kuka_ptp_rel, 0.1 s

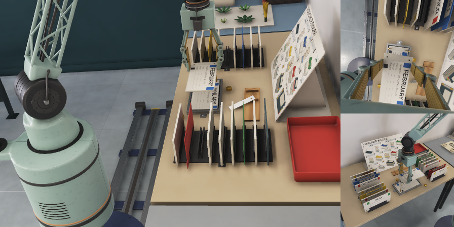R joints 53 25 121 0 34 -53, 402 -494 129, 0 0 -100, 0 -100 0, 104. Torso joints 12. Camera -1107 -678 942, 81 19 -56, 13 -98 -13

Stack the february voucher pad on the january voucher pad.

PTP_REL {A1 -0.53, A2 0.31, A3 -0.58, A4 0.07, A5 0.25, A6 0.21}
GRIP(92.2)
